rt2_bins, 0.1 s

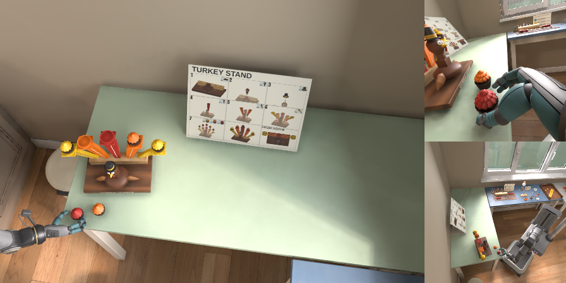R 406 -199 31, 50 -65 -57, -79 -61 0, 56, tips 12 5 105, 18 73 105, 3 74 105. Base. Camera -206 -438 1474, 39 -20 -90, -49 -87 -2

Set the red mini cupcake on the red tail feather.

0 128 128 128 129 128 128 84 128 129 128 128 128 128 128 128 128 128 128 128
